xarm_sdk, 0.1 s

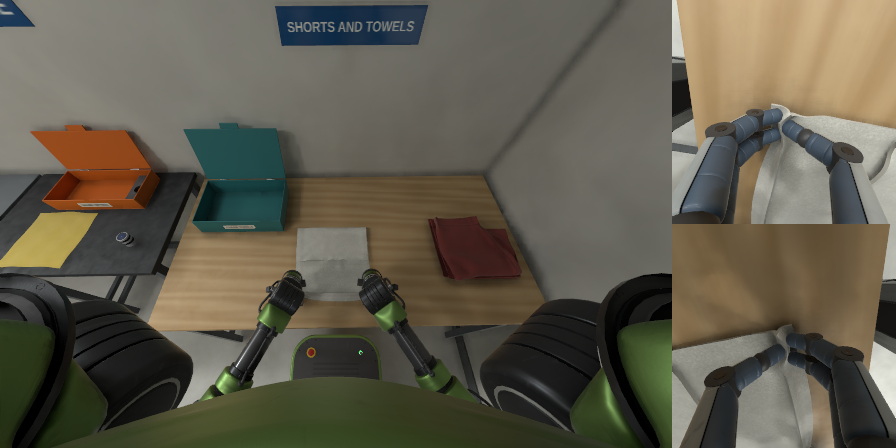R 318 -115 18, -2 0 -100, -100 8 2, 1, tips 0 -7 140, 12 11 144, -12 10 144. L 314 140 17, -2 0 -100, 99 12 -2, 0, tips 0 6 140, 12 -10 144, -12 -10 143. Base. Head 0 58. Camera 99 0 854, 53 0 -85, 0 -100 0
right.set_servo_cartesian([318.3, -115.1, 18.4, 178.7, 0.0, -94.8])
right.set_gripper_position(4)
right.move_thumb(0.0, -7.3, 140.5)
right.move_index(11.5, 10.6, 143.8)
right.move_middle(-11.5, 10.2, 143.8)
left.set_servo_cartesian([313.9, 139.9, 17.4, -178.7, 0.0, 97.1])
left.set_gripper_position(0)
left.move_thumb(0.0, 6.4, 139.9)
left.move_index(11.5, -9.9, 143.8)
left.move_middle(-11.5, -9.5, 143.5)
base.move(0.0, 0.0, 0.0)
head.move(0.0, 58.0)

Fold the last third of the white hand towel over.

right.set_servo_cartesian([321.0, -116.1, 18.1, 178.7, 0.0, -94.8])
right.set_gripper_position(0)
right.move_thumb(0.0, 9.7, 132.0)
right.move_index(11.5, -5.4, 137.3)
right.move_middle(-11.5, -5.8, 137.3)
left.set_servo_cartesian([317.2, 140.4, 17.2, -178.7, 0.0, 97.1])
left.move_thumb(0.0, -9.5, 131.9)
left.move_index(11.5, 6.1, 137.3)
left.move_middle(-11.5, 5.5, 137.5)
